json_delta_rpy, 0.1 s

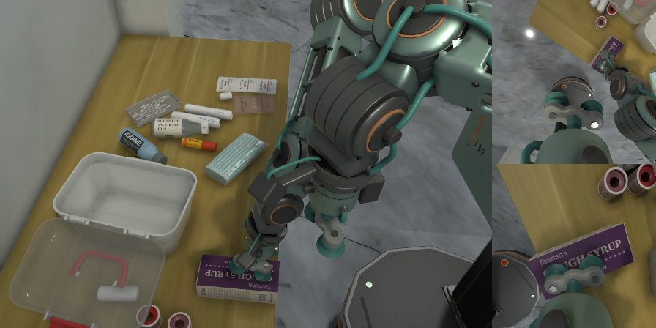R 573 65 805, 24 11 -96, 93 -30 20, 40. L 499 184 1104, 2 -1 -100, 12 -99 1, 40. Camera 621 478 1553, -7 -67 -74, -100 10 0

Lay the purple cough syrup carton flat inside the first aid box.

{"right": {"position": {"x": 1.8, "y": 1.8, "z": -3.8}}}
